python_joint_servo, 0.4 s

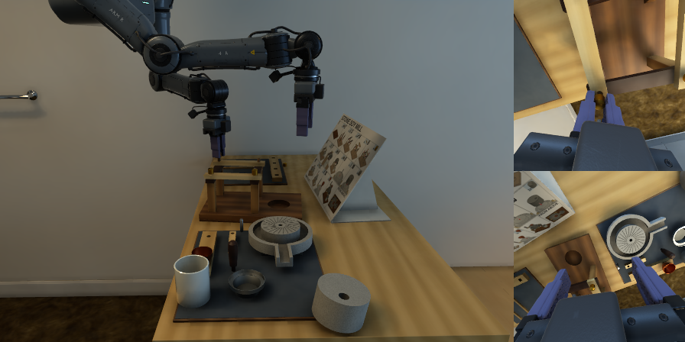R joints 39 -8 -10 58 2 -98 10, 631 -119 314, 0 0 -100, 0 -100 0, 94. L joints -7 6 -37 101 8 -91 15, 321 46 175, 2 -1 -100, -26 -97 0, 16. Torso joints 720. Base. Camera 752 -1120 528, -23 92 -32, 97 25 -1
right.servo_j([0.689, -0.136, -0.171, 1.009, 0.036, -1.710, 0.183])
right.gripper.move(0.094)
left.servo_j([-0.116, 0.099, -0.653, 1.757, 0.132, -1.588, 0.269])
left.gripper.move(0.016)
torso.move(0.720)
base.move(0.000, 0.000, 0.000)

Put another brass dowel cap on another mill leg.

left.servo_j([-0.117, 0.095, -0.650, 1.732, 0.131, -1.565, 0.266])
left.gripper.move(0.000)
